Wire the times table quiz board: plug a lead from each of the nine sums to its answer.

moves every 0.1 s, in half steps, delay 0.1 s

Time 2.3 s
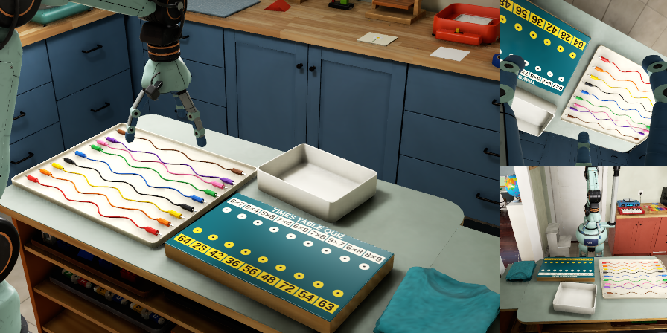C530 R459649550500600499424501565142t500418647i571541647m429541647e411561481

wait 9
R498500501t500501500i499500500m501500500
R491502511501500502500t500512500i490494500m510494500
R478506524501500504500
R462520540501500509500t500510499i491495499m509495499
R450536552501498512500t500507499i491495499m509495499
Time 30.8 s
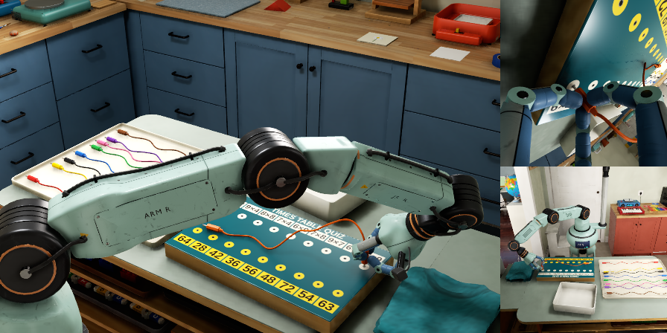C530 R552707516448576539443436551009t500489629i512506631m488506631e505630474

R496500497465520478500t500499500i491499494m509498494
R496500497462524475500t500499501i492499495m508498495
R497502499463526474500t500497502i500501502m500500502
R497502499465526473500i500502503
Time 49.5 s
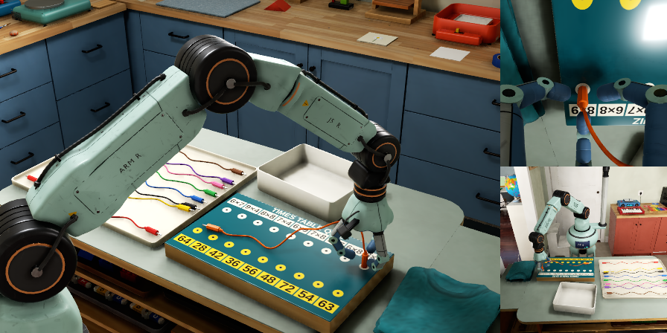C530 R553706516500600500463500593034t500475633i522513632m478513633e484596487

R485418506501516502500
R469420514502530508500t500501500i499499500m501500500
R448440526502552512500t500504497i494497496m506497496
R428464534504572516500t500499500i499500500m501500500
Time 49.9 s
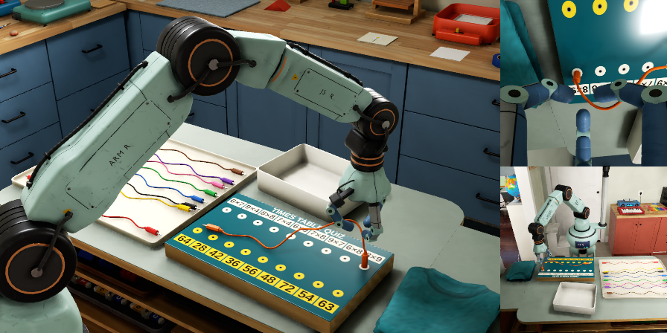C530 R549690518498600501474498597027t500479633i519511633m481511633e478588485

R411490541502584521500t500503498i494496497m507496497
R402508546500592525500t500507497i489494494m511494494
R398518551496594527500t500501500i499499500m502499500
R396522552493596529500t500497502i505503503m495503503
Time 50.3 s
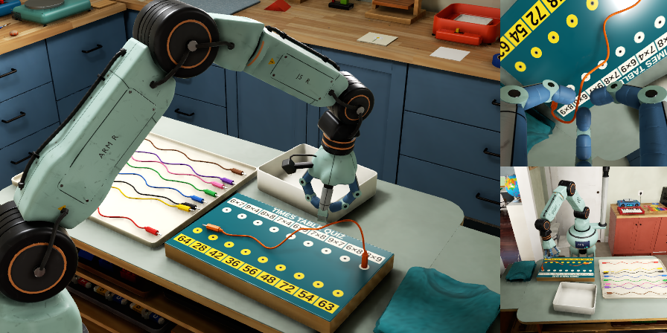C530 R531686527487599507535498594014t500483630i512507629m488507629e471581486

R398522551489594531500
R397518549488592532500t500498502
R395518550485594535500i502501501
R398516551483590536500
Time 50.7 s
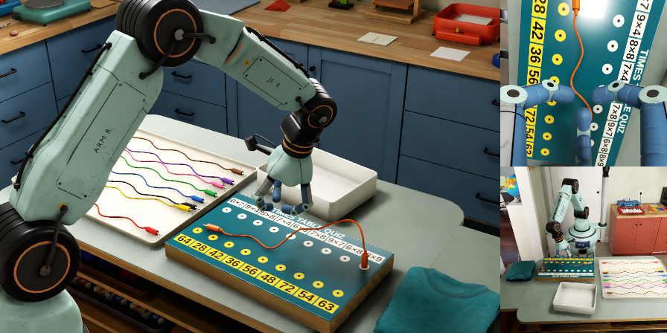C530 R507690538473595514586517547023t500480632i517510632m484510632e464578490

R400518550479588536500
R406524544478580535500
R424534536480564531500
R443542529484548525500
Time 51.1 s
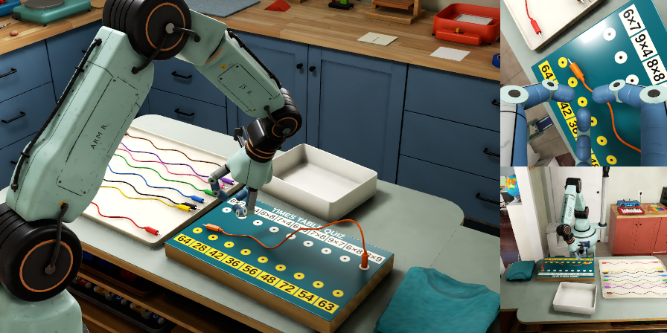C530 R485694549461590521589543483024t500480633i517510632m483510632e460578493

R468548517491528514500
R485548506497514506500
R496538500
R498524501
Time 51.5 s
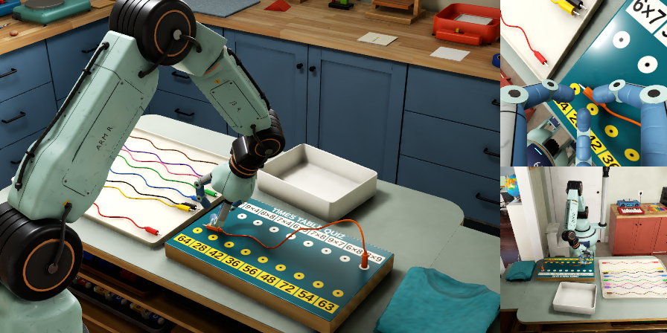C530 R477703553456587524576550458024t500480633i517510632m483510632e462582498

R500512500
hold
hold
hold
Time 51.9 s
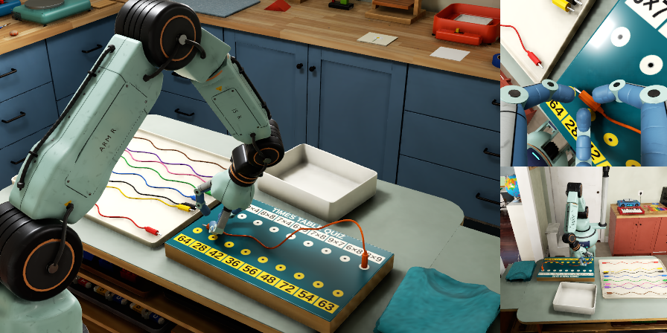C530 R477707553456586524576550458024t500480633i517510632m483510632e463584500

hold
hold
R500504500
hold
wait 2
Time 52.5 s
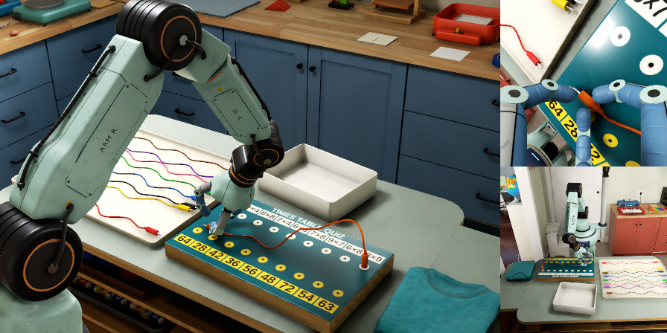C530 R477707553456586524576550458024t500480633i517510632m483510632e464584500

R499500498
R499502494500498500500
R500504491
R501508493500498500500
R501510497
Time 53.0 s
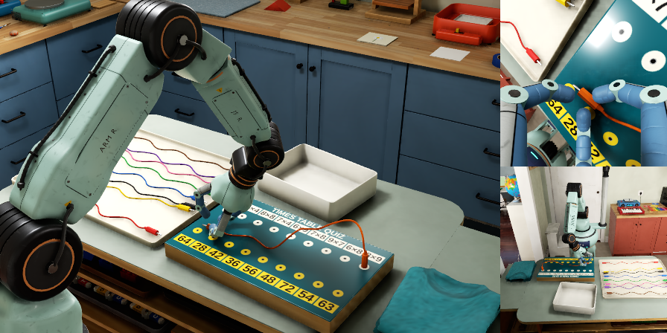C530 R476708551456586524576550459024t500480633i517510632m483510632e464584500

R500508500
R500508500
R500508500
R500506500
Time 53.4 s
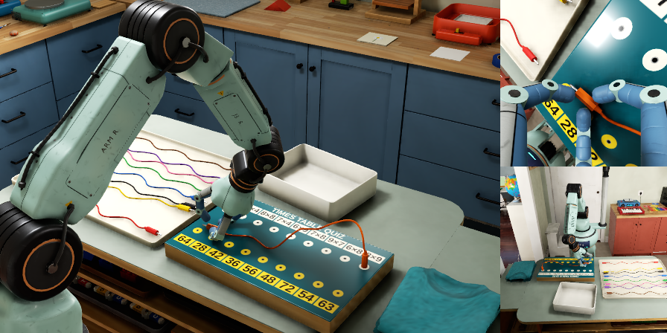C530 R476710551456586524576550459024t500480633i517510632m483510632e465585500

R500506500
R500508500
R500508500
R500500500
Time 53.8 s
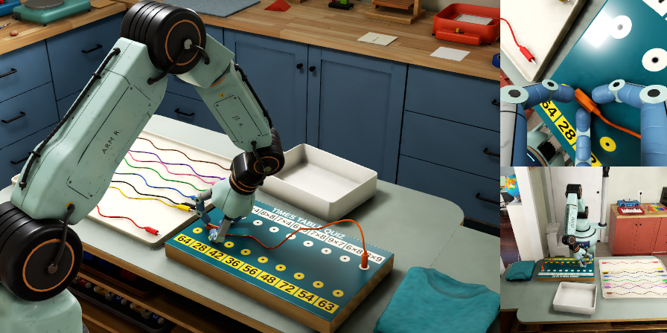C530 R477711551456586524576550459023t500480633i517509632m483509632e465586501

R498498501m500502502
Ri500501501
R500500500
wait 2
Rt500501499i499499499m501499499
R500504500t500504498i495497497m505497497
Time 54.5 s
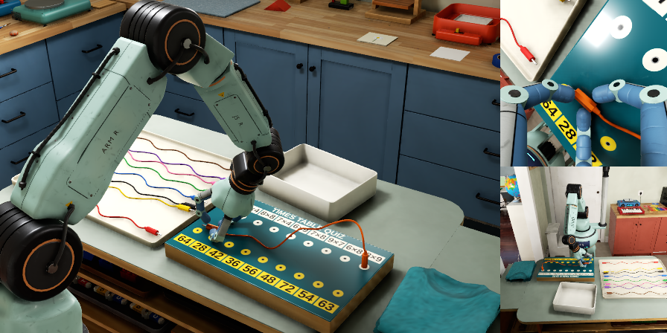C530 R477711551456586524576550459023t500480633i517510633m483510633e465586501

Rt500508496i490495494m509494494
Rt500510494i487493491m513493491
Rt500508495m511494493
Rt500505498i489495493m512495492
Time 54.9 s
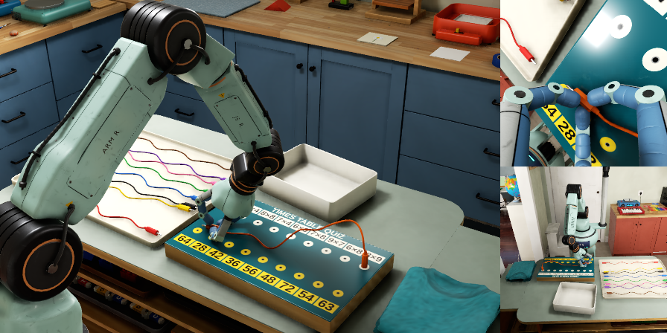C530 R477711551456586524576550459010t500490627i513505630m487505630e465586501

Rt500501502i488496493m513496492
Ri487497492
R500496500t500499504i486497491m513497491
R500492500
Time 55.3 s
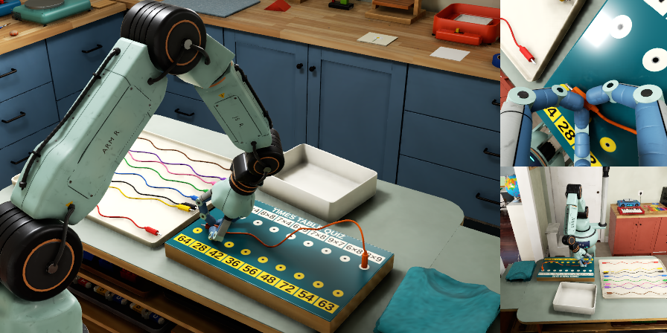C530 R477711551456586524576550459008t500491626i513505631m487505631e465586501

R500488500t500499503i486498491
R500484500t500499502i488499492m512499492
R500482500t500499501i489500493m511500493
R500484500t500498501i490501494m510500494
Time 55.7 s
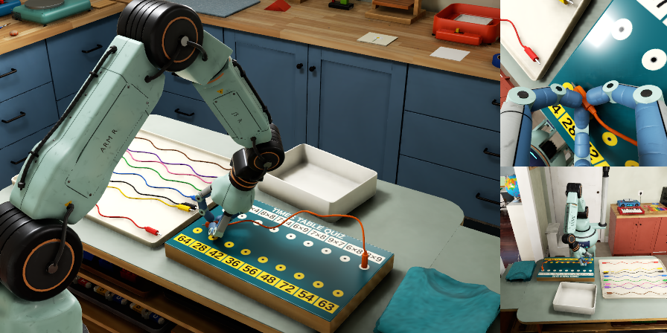C530 R477707551456586524576550459010t500489630i513506631m487505631e464584499

Rt500497502i491500495m509501495
R500498500i492500495m508500495
Ri491499494m509499494
Rt500503497i494497496m506497496
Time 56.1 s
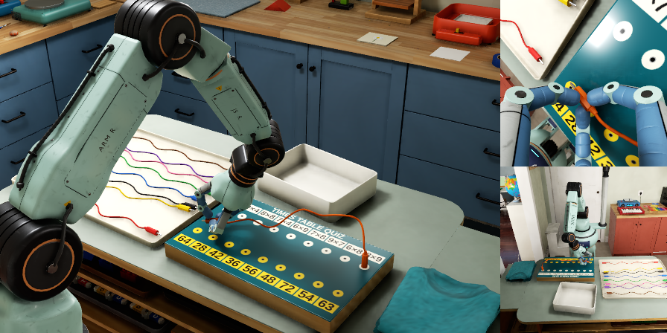C530 R477706551456586524576550459011t500486632i512506631m488506631e463584499

hold
Rt500502498i495498497m505498497
Rt500499500i495499497m505499497
Rt500498501i495500497m505500497
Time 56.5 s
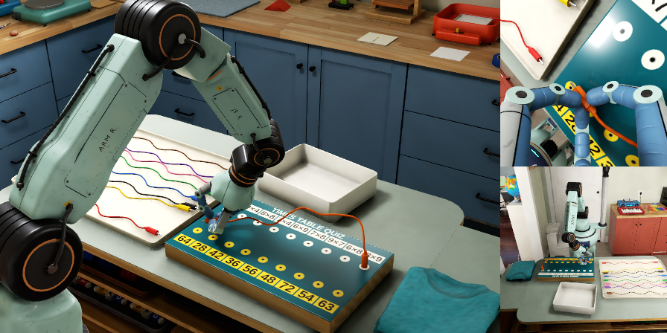C530 R477706551456586524576550459010t500488629i512505630m487505630e463584499

hold
Ri496500498m504500498
Ri497500498
hold
